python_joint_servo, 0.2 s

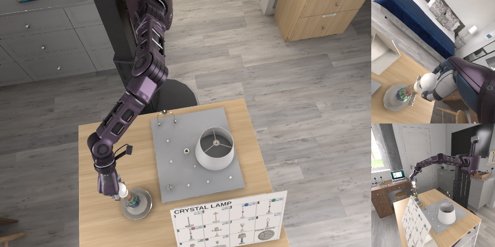R joints 138 64 78 63 -89 -49 -63, 52 -770 329, 1 0 -100, 21 -98 0, 31, tips 13 9 105, 13 69 105, 5 36 62, -8 34 55, -18 33 50. Torso joints 724. Base. Camera 324 -924 1248, -8 42 -91, 99 12 -3
arm.servo_j([2.414, 1.115, 1.366, 1.102, -1.555, -0.862, -1.104])
arm.gripper.move(0.031)
arm.move_thumb(0.013, 0.009, 0.105)
arm.move_index(0.013, 0.069, 0.105)
arm.move_middle(0.005, 0.036, 0.062)
arm.move_ring(-0.008, 0.034, 0.055)
arm.move_little(-0.018, 0.033, 0.050)
torso.move(0.724)
base.move(0.000, 0.000, 0.000)

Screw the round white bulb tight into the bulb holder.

arm.servo_j([2.588, 1.296, 1.114, 0.804, -1.466, -1.197, -1.416])
arm.gripper.move(0.024)
arm.move_thumb(0.013, 0.014, 0.105)
arm.move_index(0.013, 0.065, 0.105)
